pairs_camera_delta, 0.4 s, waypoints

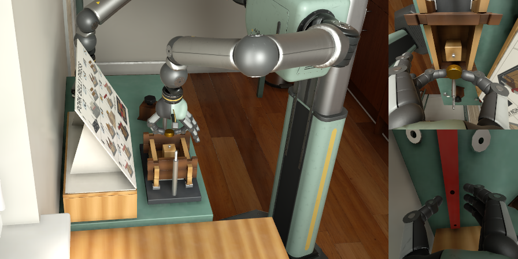R -379 -108 1999, -3 84 55, 98 -7 16, 42, tips 0 -31 145, 23 28 146, 0 29 147, -23 29 147. L -75 12 1673, -8 71 70, -99 -1 -10, 25, tips 0 24 129, 23 -82 143, 0 -19 131, -23 -85 142. Base. Camera 1078, 6 -83 -55

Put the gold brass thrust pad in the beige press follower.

R: position x=+0 y=+0 z=+0 grip=-1 thumb thumb_x=+0 thumb_y=+0 thumb_z=+0 index index_x=+0 index_y=+1 index_z=+0 middle middle_x=+0 middle_y=+0 middle_z=+0 ring ring_x=+0 ring_y=+0 ring_z=+0 | L: position x=+1 y=+28 z=+9 rotation rx=-0.1 ry=+0.0 rz=+0.0 grip=-14 thumb thumb_x=+0 thumb_y=-2 thumb_z=-1 index index_x=+0 index_y=-7 index_z=-4 middle middle_x=+0 middle_y=+4 middle_z=-2 ring ring_x=+0 ring_y=-4 ring_z=-3 | base forward=+0 left=+0 turn_left=+0.0
